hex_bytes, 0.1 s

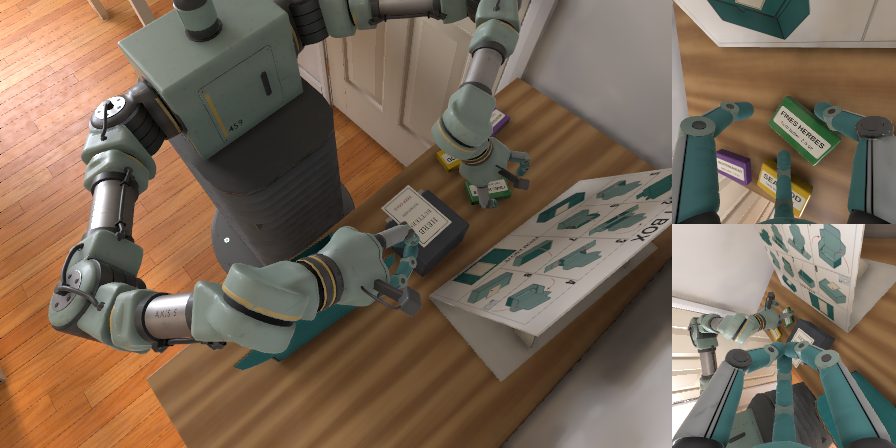R 58 521 213, 68 56 48, -46 83 -32, 0, tips 0 -7 146, 6 5 147, -7 5 146. L 280 764 448, 49 87 9, -27 25 -93, 78, tips 0 47 146, 41 -23 146, -40 -23 147. Base. Camera 804, -7 90 43, 100 7 0

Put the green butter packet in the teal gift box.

800800800800800800FFF8008008008008008008008008007FC7FF80E800800800733800800800800800800800800800800800800
